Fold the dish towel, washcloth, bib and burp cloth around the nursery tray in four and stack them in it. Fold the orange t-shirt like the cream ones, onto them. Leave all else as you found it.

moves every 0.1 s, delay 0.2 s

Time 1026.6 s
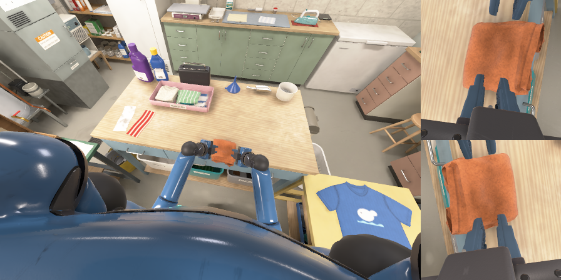C558 R534682339471575559517443581020e556655226 L508682344551575542483556419020e448655248

R505500514 L505499514 B485503500
R505499514 L505500514 B485503500
R505500514 L505500514 B485502500
R505500514 L505500513 B485502500
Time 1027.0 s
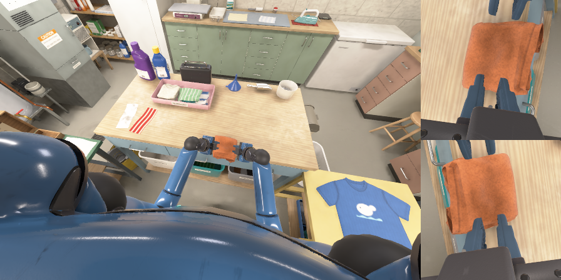C558 R536682345470575559517444581020e555655233 L511682351551575542483557419020e451655254

R505500512 L505499512 B486502499
R505499512 L505500512 B487502499
R504499511 L504500512 B488502500
R504499512 L504500511 B488502500
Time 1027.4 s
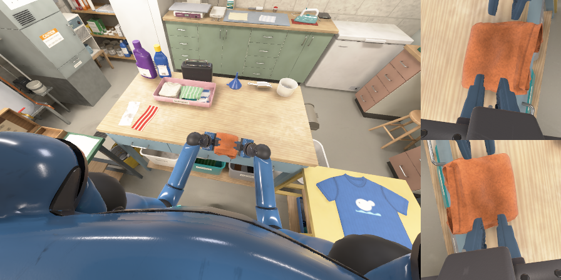C558 R538682351471575559517444581020e555655238 L513682357551575542483556419020e453655260

R504500511 L504500511 B488501500
R504500510 L504499510 B489501500
R504500508 L504499509 B490502500
R504499508 L503499508 B491502500
